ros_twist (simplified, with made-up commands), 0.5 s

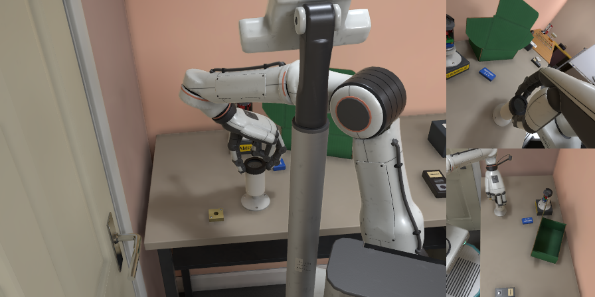R 329 373 135, 1 0 -100, 56 -83 1, 50, tips 15 29 176, 34 100 178, 9 101 178, -14 60 80, -31 59 72. Base. Camera -612 58 854, 76 33 -56, 36 -93 -5

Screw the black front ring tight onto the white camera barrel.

twist: {linear: {x: 0.003, y: 0.004, z: -0.002}, angular: {x: 0.01, y: -0.01, z: 0.03}}
gripper: {position: 0.035}
thumb: {thumb_x: 0.005, thumb_y: 0.001, thumb_z: 0.002}
index: {index_x: 0.000, index_y: 0.000, index_z: 0.000}
middle: {middle_x: 0.000, middle_y: 0.000, middle_z: 0.000}
ring: {ring_x: 0.000, ring_y: 0.000, ring_z: 0.000}
little: {little_x: 0.000, little_y: 0.000, little_z: 0.000}
cmd_vel: {linear: {x: 0.000, y: 0.000}, angular: {z: 0.000}}
